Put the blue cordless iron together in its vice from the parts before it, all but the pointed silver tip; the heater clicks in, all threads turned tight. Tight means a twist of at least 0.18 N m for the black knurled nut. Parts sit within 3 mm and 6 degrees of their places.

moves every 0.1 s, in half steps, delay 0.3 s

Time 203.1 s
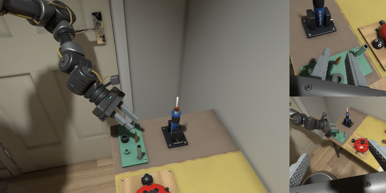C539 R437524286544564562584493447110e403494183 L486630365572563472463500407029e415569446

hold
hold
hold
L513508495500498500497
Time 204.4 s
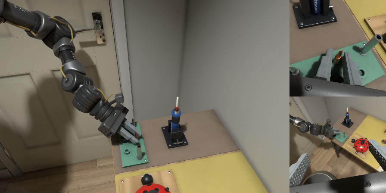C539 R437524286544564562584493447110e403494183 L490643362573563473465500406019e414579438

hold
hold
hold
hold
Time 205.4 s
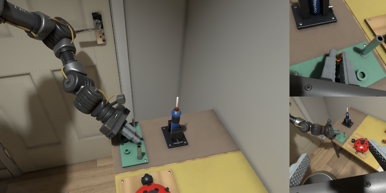C539 R437524286544564562584493447110e403494183 L490644361573563473465500406009e414579438

L511410501
L526398501
L537396502
L549398504
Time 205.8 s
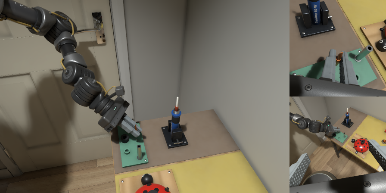C539 R437524286544564562584493447110e403494183 L491633361573563473465500406009e416575441

L559402506
L565408507
L566416505
L556438504
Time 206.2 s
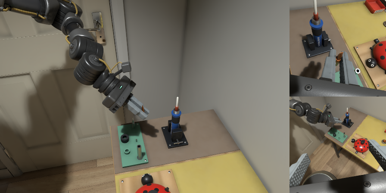C539 R437524286544564562584493447110e403494183 L499613362573562473465500406009e424564445

L543456503
L523478502
hold
hold
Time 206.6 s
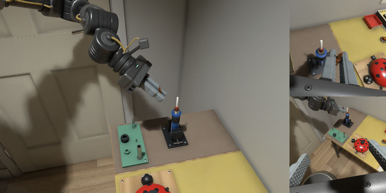C539 R437524286544564562584493447110e403494184 L511598363573563473465500406009e433555443

hold
L511500505
L523500509
L535500515
L541502517
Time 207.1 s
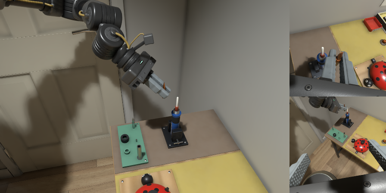C539 R437524286544564562584493447110e403494183 L513596363573563473465500406009e435554442

L539504516
L532506513
L521508508
L511510505
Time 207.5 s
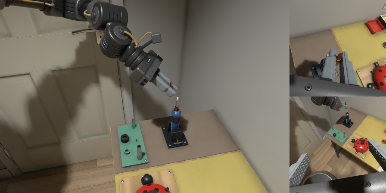C539 R437524286544564562584493447110e403494183 L519596366573563473465500406009e436554441

L504514502
L500514500
L498514499
L500514500
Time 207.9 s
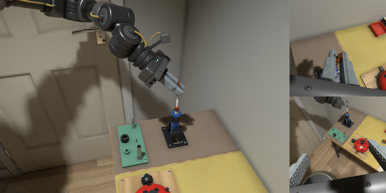C539 R437524286544564562584493447110e403494183 L524598368573563473465500406009e436555440

L500516500
L500520500
L500520500
L500520500
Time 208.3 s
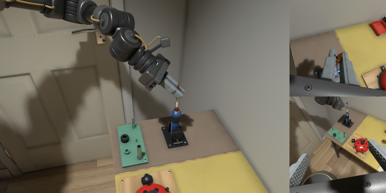C539 R437524286544564562584493447110e403494183 L524601368573563473465500406009e436556440

L498516499
L498514499
hold
hold
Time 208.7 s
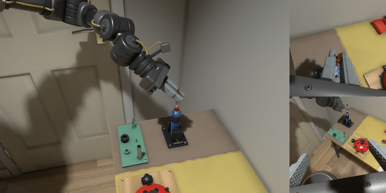C539 R437524286544564562584493447110e403494183 L524605368573563473465500406009e435558439

hold
L500500500500500500516
hold
hold
hold
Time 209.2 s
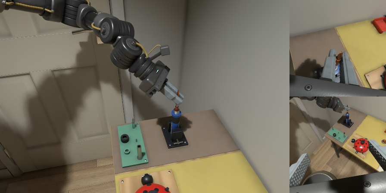C539 R437524286544564562584493447110e403494183 L524606368573563473465500406009e435559439

hold
hold
hold
hold
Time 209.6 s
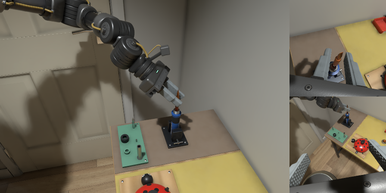C539 R437524286544564562584493447110e403494183 L524606368573563473465500406025e435559439

L474498508500502500503
L447500510500502500505
L424514497498504499500
L414532472498506499500
L412548452498510499500
L419554442499512497500
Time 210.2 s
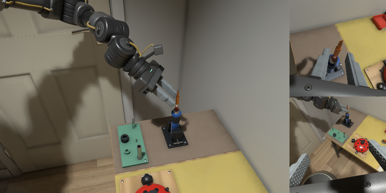C539 R437524286544564563584494447110e403494183 L517607369573563472464500407030e432557442

L426562442499510497500
L430566447500508500503
L436570452500508500500
L445570458498508499500e473556474
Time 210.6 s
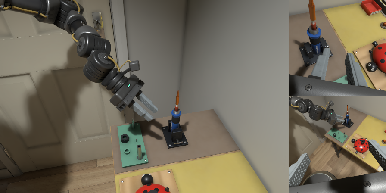C539 R437524286544564562584494447110e403494183 L501616359572561467458500409030e426562444

L457562469
L472548480501502498500
L487526490
hold
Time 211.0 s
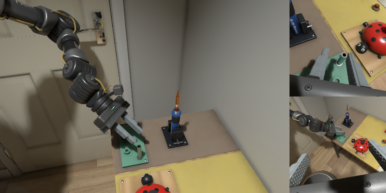C539 R437524286544564562584493447110e403494183 L489630350570561463453500412033e420574439

L500500500
L500500500
hold
L506504496500500500497
L518514491
L524520487
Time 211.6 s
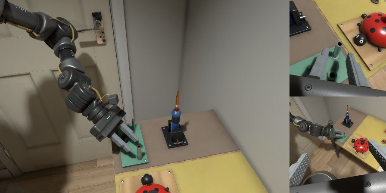C539 R437524286544564562584493447110e403494184 L486634348570561463453500412033e417579437

L525522485500500500496
L521520488500500500493
L519518489
L514512493
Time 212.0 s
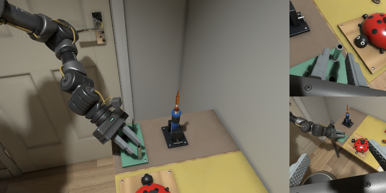C539 R437524286544564562584493447110e403494184 L489637347570561463453500412030e418581434

hold
hold
L500500500
L500500500500500500477
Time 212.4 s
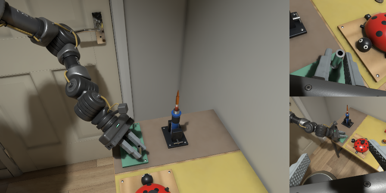C539 R437524286544564562584493447110e403494184 L493640345570561463453500412023e420583431

hold
hold
hold
hold
hold
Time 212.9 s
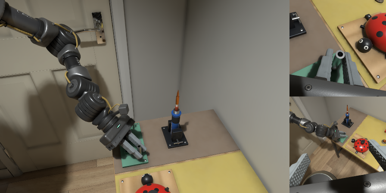C539 R437524286544564562584493447110e403494184 L493641345570561463453500412013e420583430

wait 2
L500476500
L500452500
L503428504
L506414507
L512402512
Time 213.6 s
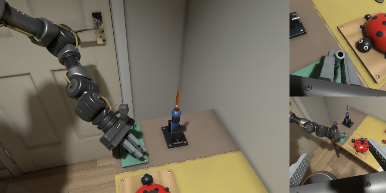C539 R437524286544564562584493447110e403494183 L493639345570561463453500412012e420583431

L520398518
L528400529
L536402535
L542404542
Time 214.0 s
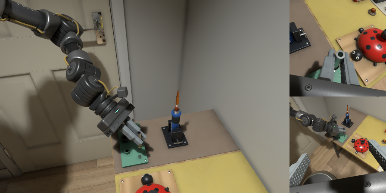C539 R437524286544564562584493447110e403494183 L494623346570561463453500412012e424575436

L544408543
L545416546
L545426546
L538442540
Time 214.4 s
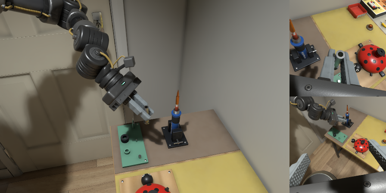C539 R437524286544564562584493447110e403494183 L501603352570561463453500412012e431560442

L528460529
L516478517
hold
hold
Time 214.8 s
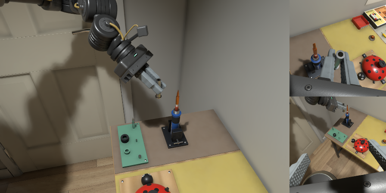C539 R437524286544564562584493447110e403494183 L509589361570561463453500412012e433548445

hold
L512500503
L525500508
L540500513
L547502513
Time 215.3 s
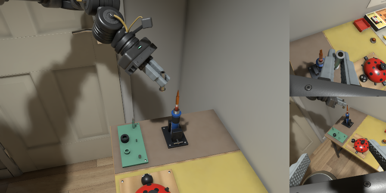C539 R437524286544564562584493447110e403494183 L512586364570561463453500412012e434547446

L543504512
L535506510
L523508509
L511512505
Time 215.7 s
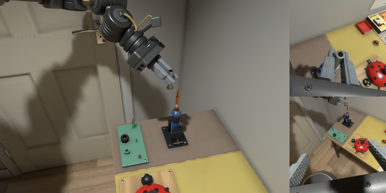C539 R437524286544564562584493447110e403494183 L518586366570561463453500412012e435547445

L504518502
L500524500
L500530500
L500530500
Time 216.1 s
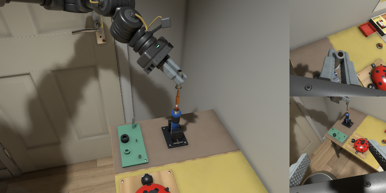C539 R437524286544564562584493447110e403494183 L524588367570561463453500412012e436548443

L500530500
L500528500
L500530500
L498534499
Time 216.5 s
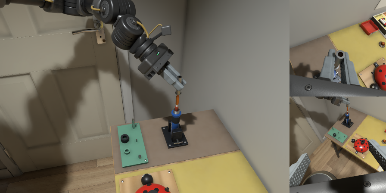C539 R437524286544564562584493447110e403494183 L524593367570561463453500412012e435551443

L498536499
L500536500
L500532500
L500526500
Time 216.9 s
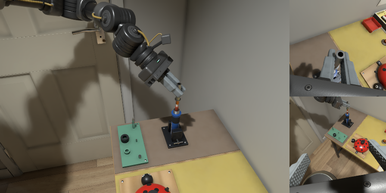C539 R437524286544564562584493447110e403494183 L524599367570561463453500412012e434554442

L498522499
L498520499
L501518498
L500512500
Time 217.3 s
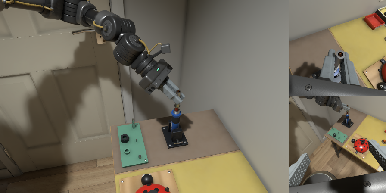C539 R437524286544564562584493447110e403494183 L524606367570561463453500412012e433557441

L500506500
hold
hold
hold
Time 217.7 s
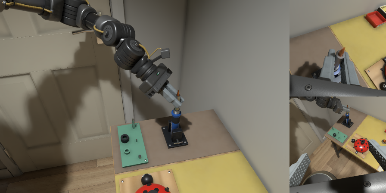C539 R437524286544564562584494447110e403494183 L524609367570561463453500412012e433559441

L500500500499500502516
hold
L500500500500500500500
hold
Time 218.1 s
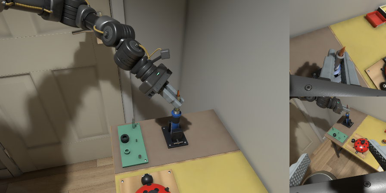C539 R437524286544564562584493447110e403494183 L524610367570561463453500412012e433559441

hold
hold
L474498512500500500504
L449498522500498504507
L434506522504492515500
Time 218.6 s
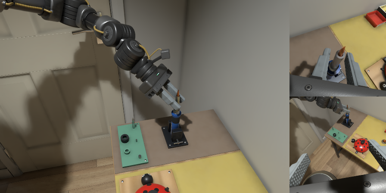C539 R437524286544564562584493447110e403494183 L524610367570561463453500412028e433559441

L434516508507486528500
L442524497508482535500
L449526491508482535504
L453528491510482536500
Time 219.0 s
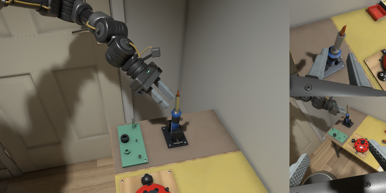C539 R437524286544564562584493447110e403494183 L514611371567566466456498410035e429556445

L452526493509480537503
L451526492509480537500
L449524491509480537500e555490449
L448524488511482536500e559474451
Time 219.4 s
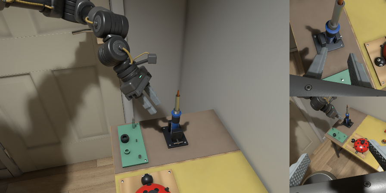C539 R437524286544564562584494447110e403494184 L504616369553582477468494405042e435555441

L449524491511482536504e556470452
L449530491510482536500e547478452
L447536490509480537500e539488455
L445548489508482535500e533494454
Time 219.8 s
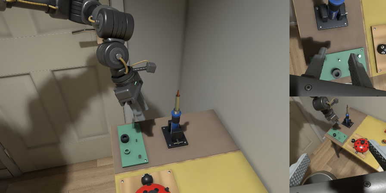C539 R437524286544564562584493447110e403494184 L494621368534593488483494402046e445554432

L445558489509484533500e530498456
L455558492508486526500e522500464
L466548493505490518500e516502472
L480528495502494510500e508502484
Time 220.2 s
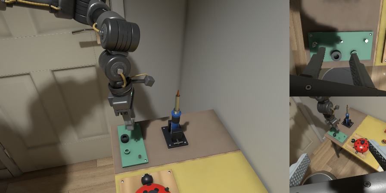C539 R437524286544564562584493447110e403494184 L483629366511599496496497400046e453551423

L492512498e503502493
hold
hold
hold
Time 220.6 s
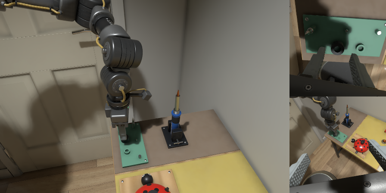C539 R437524286544564562584493447110e403494183 L477637364500600500503500400046e456551418

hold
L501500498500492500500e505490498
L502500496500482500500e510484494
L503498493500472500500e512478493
